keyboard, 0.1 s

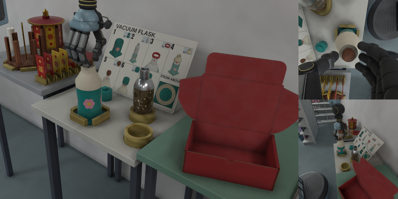R -198 413 1077, -2 100 -3, -60 -4 -80, 49, tips 0 -36 176, 30 30 178, 0 37 178, -30 31 178. Camera 622, 3 47 88, 100 -6 0

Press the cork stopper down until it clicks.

> r5 x4 thumb 0 1 0 middle 0 -1 0
